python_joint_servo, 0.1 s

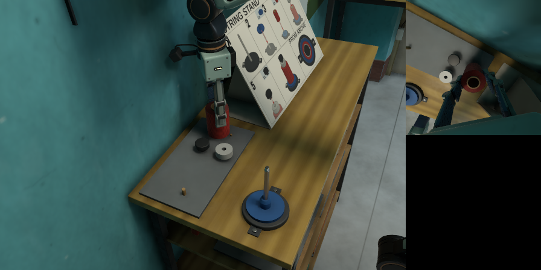R joints 13 55 2 63 -3 62 -42, 655 -135 82, 0 -1 -100, 52 -85 1, 57. Torso joints 360. Camera 413 554 643, 29 -70 -66, -95 -31 -9
arm.servo_j([0.228, 0.953, 0.037, 1.107, -0.045, 1.080, -0.733])
arm.gripper.move(0.057)
torso.move(0.360)

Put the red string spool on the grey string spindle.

arm.servo_j([0.228, 0.951, 0.037, 1.107, -0.046, 1.082, -0.732])
arm.gripper.move(0.048)
